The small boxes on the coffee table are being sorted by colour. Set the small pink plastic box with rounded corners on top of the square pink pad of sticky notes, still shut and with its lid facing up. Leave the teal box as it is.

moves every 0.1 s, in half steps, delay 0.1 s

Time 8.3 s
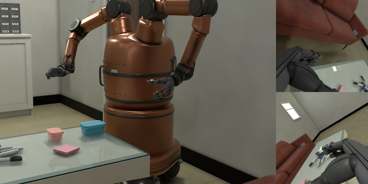C511 R400568742548506412412500452080t513490603i518589604m503590605r489590602e410515846 L517571648404513475472457586081t513510603i518411604m503411605r489410602e570484667

hold
L491502502497502497500
L477504502493508494500
L453508503488514490500
L429512507481522486500
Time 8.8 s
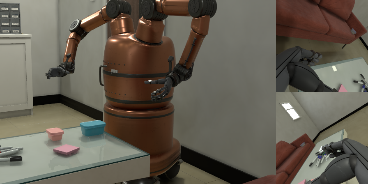C511 R400568742548506412412500452080t513490603i518589604m503590605r489590602e410515846 L512572648403516480475463589081t513510603i518411604m503411605r489410602e567486665

L414516509476526483500
L404520508472530480500
L400522509473530478500
L399524511473530478500
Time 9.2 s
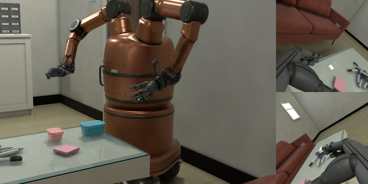C511 R400569741548506412412500452080t513490603i518589604m503590605r489590602e410515846 L488577651404529499494486599081t513510603i518411604m503411605r489410602e556493659

L399524511472532480500
L400524509472532480500
L400526509473530478500
L400528509473530478500
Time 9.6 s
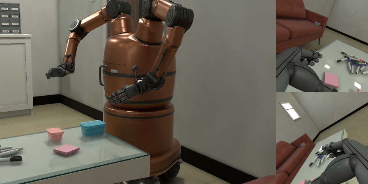C511 R400569741548506412412500452080t513490603i518589604m503590605r489590602e410515846 L469583654411543512515504599081t513510603i518411604m503411605r489410602e539498654

L401528511473530478500
L401528511472530480500
L401530511471530479500
L402534509471530477500
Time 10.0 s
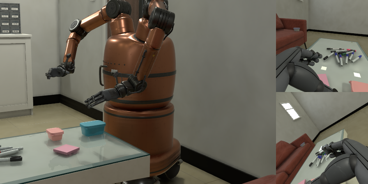C511 R400569741548506412412500452080t513490603i518589604m503590605r489590602e410515846 L445591657424562521542522588081t513510603i518411604m503411605r489410602e520501652

L404536510473530478500
L405536513473530478500
L405538513473530478500
L411542514472530480500
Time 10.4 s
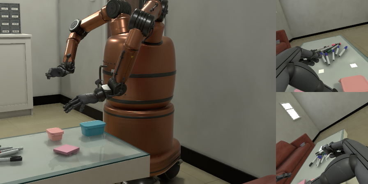C511 R400569741548506412412500452080t513490603i518589604m503590605r489590602e410515846 L427599659439576522563529572081t513510603i518411604m503411605r489410602e500503656

L423544514476526483500
L440540512482520484500
L460532509485516487500
L477524506490510493500
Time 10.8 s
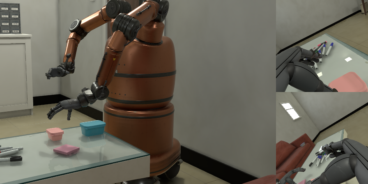C511 R400569741548506412412500452080t513490603i518589604m503590605r489590602e410515846 L413609662453586519578531554081t513510603i518411604m503411605r489410602e486508663

L491514504495504496500
hold
hold
L500500500500500500500
L498510501
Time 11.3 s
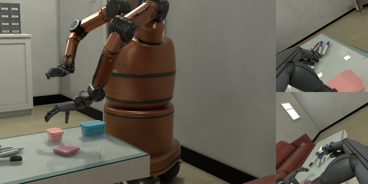C511 R400569742548506412412500452080t513490603i518589604m503590605r489590602e410515846 L412610662454587518579531553081t513510603i518411604m503411605r489410602e485509664

L495524505
L491542508
L487554511
L486552513
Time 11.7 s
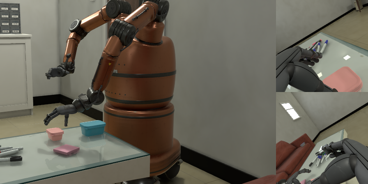C511 R400569741548506412412500452080t513490603i518589604m503590605r489590602e410515846 L411617664454587518579531553081t513510603i518411604m503411605r489410602e483518669

L489542509
L494530507
L496518505
L497508503
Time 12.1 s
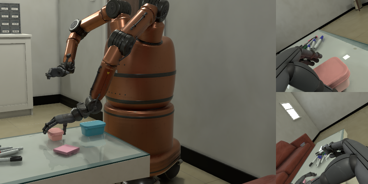C511 R400569741548506412412500452080t513490603i518589604m503590605r489590602e410515846 L409626666454587518579531553081t513510603i518411604m503411605r489410602e482526674

hold
hold
Lt500496501i500505501m500505500r500505500
hold
Li500506501m500505500r500505500
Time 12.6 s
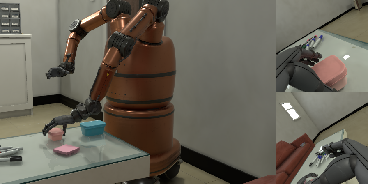C511 R400569742548506412412500452080t513490603i518589604m503590605r489590602e410515846 L409627666454587518579531553080t513507604i518415605m503414605r490414602e482526674

Lt500494500i500505500m500505500r500505500
Lt500494500i500505500m500505500r500505500
Lt500495500i500504500m500505500r500505500
Lt500495500i500504500m500505500r500505500
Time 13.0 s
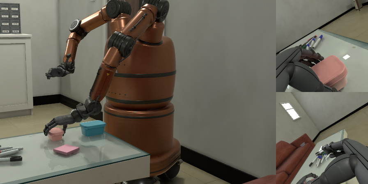C511 R400569741548506412412500452080t513490603i518589604m503590605r489590602e410515846 L409627666454587518579531553069t513501604i518421605m503419605r490419602e482526674

Lt500494500i500504500m500505500r500505500
Li500504500m500505500r500505500
Lt500495500i500504500m500505500r500505500
Lt500495500i500504500m500505500r500505500
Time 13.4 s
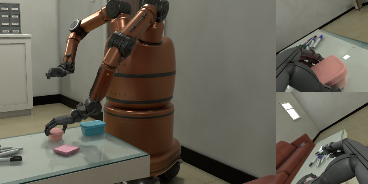C511 R400569741548506412412500452080t513490603i518589604m503590605r489590602e410515846 L409627666454587518579531553058t513496604i518425605m504426605r490426602e482526674

Lt499500500i500499500m500505500r500505500
Lt500499500i500501500m499500500r500504500
Lt500494500i500503500m500501500r500503500
Lt500488500i500506500m500501500r500501500
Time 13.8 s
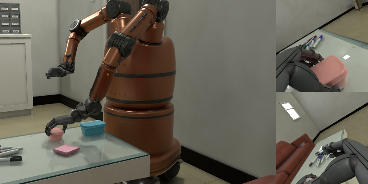C511 R400569741548506412412500452080t513490603i518589604m503590605r489590602e410515846 L409627666454587518579531553057t513496604i518426605m503428605r490430602e482526674

Lt500486500i500506500m500503500
Lr500501500
Li500507500m500504499
hold
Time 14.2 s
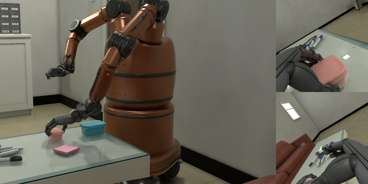C511 R400569741548506412412500452080t513490603i518589604m503590605r489590602e410515846 L409627666454587518579531553054t513494605i518427605m503428605r489429602e482526674

hold
L501486498r500502500
L503470497
L508450486500494500500
L515438471500488500500
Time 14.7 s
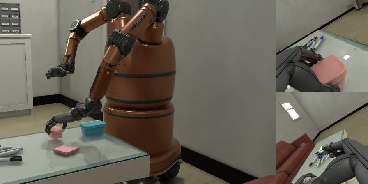C511 R400569741548506412412500452080t513490603i518589604m503590605r489590602e410515846 L409622665454587518579531554054t513494605i518427605m503428605r489430602e483520670

L527444447500482500500
L540460426500476500500
L545478415500474500500
L545492413500474500500
